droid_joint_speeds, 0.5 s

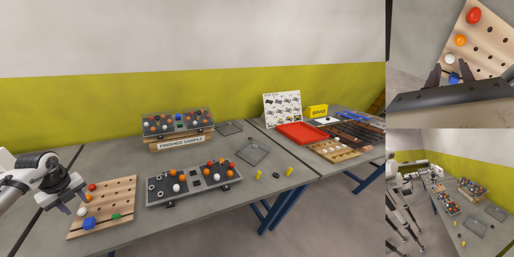R joints -91 93 84 103 -94 -95 -52, 629 320 76, 0 1 -100, 64 -76 -1, 42. Torso joints 615. Base. Camera 256 -26 578, 81 -25 -53, -29 -96 0

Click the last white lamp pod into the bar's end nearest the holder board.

[-0.01, -0.11, 0.10, 0.02, 0.13, 0.07, 0.00, 0.62, 0.000, 0.000, 0.000, 0.000]
